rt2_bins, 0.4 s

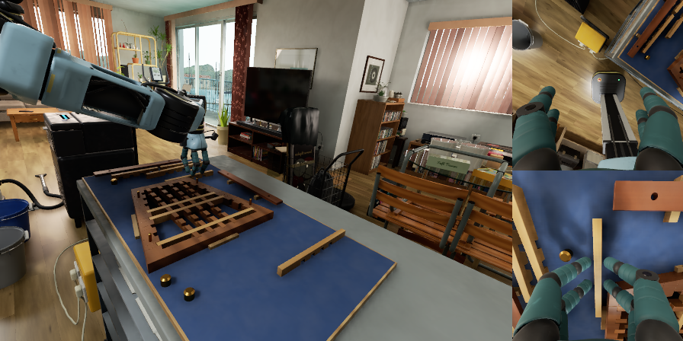R 582 -277 47, 0 0 -100, -53 -85 0, 16, tips 19 -16 131, 19 16 131, -19 17 131, -19 -16 131. L 385 144 308, 0 0 -100, 0 -100 0, 112, tips 19 66 131, 19 -66 131, -19 -66 131, -19 66 131. Base. Camera -172 -666 372, 91 21 -35, 25 -97 8

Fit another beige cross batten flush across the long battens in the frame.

0 128 128 121 128 128 128 218 128 128 128 128 128 128 128 128 128 128 128 128 128 128 128 128 128 128 0 128 128 128 128 128 128 128 128 128 128 128 128 128 128 128
